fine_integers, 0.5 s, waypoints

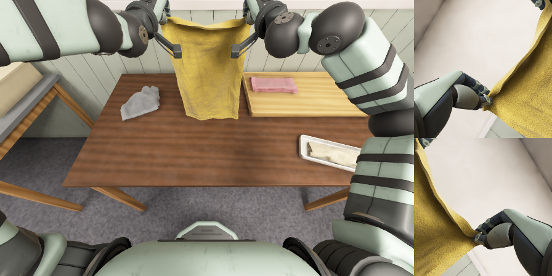R 639 -114 470, 81 1 -58, 57 21 80, 0, tips 13 32 105, 18 44 106, 3 42 107, -11 38 102. L 640 109 468, 81 0 -59, -58 21 -79, 1, tips 11 -33 105, 17 -46 106, 1 -46 106, -11 -39 102. Base. Head 0 55. Camera 128 -4 623, 57 0 -82, 0 -100 0
63939,-11430,46965,14466,17891,7484,0,1292,3160,10514,1805,4411,10586,306,4161,10706,-1092,3786,10249,63994,10945,46799,-14464,18009,-7358,64,1133,-3267,10526,1733,-4600,10630,101,-4581,10628,-1062,-3855,10178,0,0,0,5,9614

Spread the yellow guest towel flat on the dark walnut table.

63809,-11234,47074,14438,17885,7475,0,1739,6777,8457,1524,2314,9469,464,2748,9870,-1092,3781,10250,63882,11139,46870,-14472,17991,-7394,0,1780,-7055,8309,1586,-2371,9459,405,-3412,9967,-1049,-3811,10250,393,-2594,118,2,9614
